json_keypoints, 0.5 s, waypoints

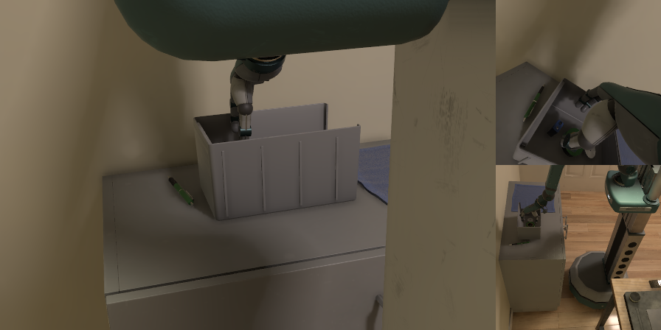R 609 23 115, 2 11 -99, 99 -14 1, 62, tips 15 9 124, 21 85 125, 4 86 125. Camera -214 204 382, 91 -21 -36, -24 -97 -5
{"arm": {"points": [606.6, 9.6, 233.8, 568.6, 28.4, 114.3, 649.6, 16.8, 114.7], "thumb": [15.2, 8.7, 124.4], "index": [21.3, 85.2, 125.2], "middle": [3.6, 85.8, 125.4]}}

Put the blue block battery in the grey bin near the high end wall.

{"arm": {"points": [590.3, -19.5, 310.7, 551.3, -5.9, 190.7, 633.4, -17.6, 191.3], "thumb": [15.3, 8.0, 124.3], "index": [21.3, 85.7, 125.0], "middle": [3.7, 86.2, 125.3]}}
